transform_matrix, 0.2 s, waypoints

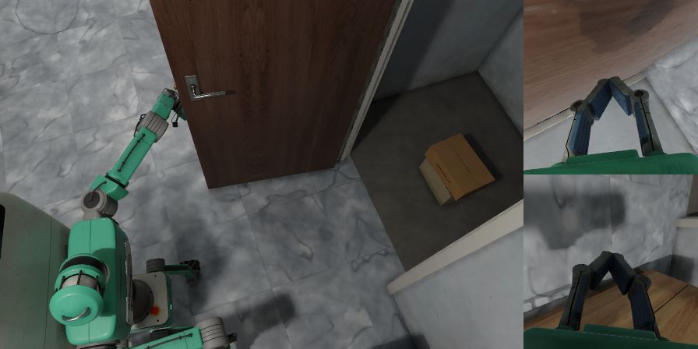R 430 -206 334, 55 28 -79, 83 -12 54, 0. L 423 749 573, 71 -51 -50, -41 29 -87, 0. Base. Camera 538 -331 2311, 6 41 -91, 99 -16 0
right matrix: -0.058 0.833 0.551 0.430 0.954 -0.117 0.277 -0.206 0.295 0.541 -0.787 0.334; gripper: 0.000
left matrix: -0.581 -0.406 0.705 0.423 -0.814 0.287 -0.505 0.749 0.003 -0.868 -0.497 0.573; gripper: 0.000
base: 0.000 0.000 0.000

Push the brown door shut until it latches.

right matrix: -0.058 0.832 0.551 0.430 0.953 -0.118 0.279 -0.206 0.297 0.542 -0.787 0.335
left matrix: -0.578 -0.407 0.707 0.432 -0.816 0.289 -0.501 0.738 0.000 -0.867 -0.499 0.573
